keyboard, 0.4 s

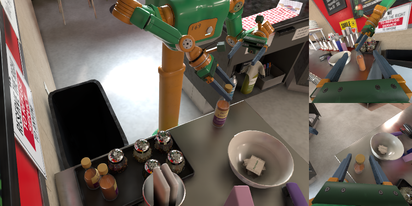R 253 579 594, 70 66 -26, -35 1 -94, 56. L 322 547 736, -61 7 -79, -78 12 61, 80. Camera 760, 0 73 68, 100 1 0

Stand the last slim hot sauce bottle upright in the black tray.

R> d3 f3 s1
